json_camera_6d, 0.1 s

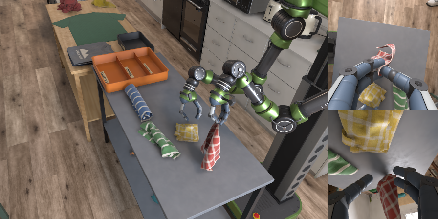R 149 42 1419, 20 97 15, 96 -23 15, 37, tips 0 -28 146, 12 26 147, -12 26 147. L 235 52 1159, 4 92 40, -88 22 -41, 0, tips 0 2 140, 12 -6 144, -12 -5 144. Base. Camera 1083, 5 -75 -65
{"right": {"position": [0.149, 0.042, 1.419], "rotation": [-0.183, -0.111, 0.977, 0.962, -0.227, 0.155], "gripper": 0.037, "thumb": [0.000, -0.028, 0.146], "index": [0.012, 0.026, 0.147], "middle": [-0.012, 0.026, 0.147]}, "left": {"position": [0.235, 0.052, 1.159], "rotation": [0.467, 0.336, -0.818, -0.883, 0.222, -0.414], "gripper": 0.000, "thumb": [0.000, 0.002, 0.140], "index": [0.012, -0.006, 0.144], "middle": [-0.012, -0.005, 0.144]}, "base": [0.000, 0.000, 0.000]}

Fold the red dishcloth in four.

{"right": {"position": [0.154, 0.045, 1.417], "rotation": [-0.181, -0.103, 0.978, 0.961, -0.229, 0.154], "gripper": 0.037, "thumb": [0.000, -0.028, 0.146], "index": [0.012, 0.026, 0.147], "middle": [-0.012, 0.026, 0.147]}, "left": {"position": [0.232, 0.052, 1.157], "rotation": [0.471, 0.379, -0.797, -0.879, 0.127, -0.459], "gripper": 0.000, "thumb": [0.000, -0.017, 0.129], "index": [0.012, 0.012, 0.135], "middle": [-0.012, 0.012, 0.135]}, "base": [0.000, 0.000, 0.000]}
